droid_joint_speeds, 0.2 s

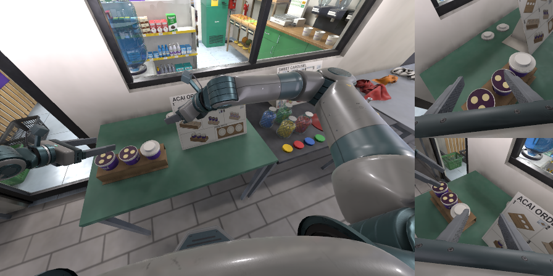R joints 86 32 -84 130 -131 64 57, 570 46 301, 51 57 -64, 75 -66 1, 72. L joints 3 81 -15 128 -116 37 15, 557 372 196, 66 -39 -64, -51 -86 1, 97. Torso joints 770. Base. Head -10 50. Camera 130 -11 670, 63 -11 -77, -17 -99 0

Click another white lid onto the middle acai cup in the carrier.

[0.00, -0.01, 0.00, 0.00, 0.00, 0.01, 0.00, 0.44, -0.01, 0.01, 0.00, 0.00, 0.01, -0.02, 0.00, 0.24, 0.000, 0.140, -0.264, 0.21, 0.00, 0.00]
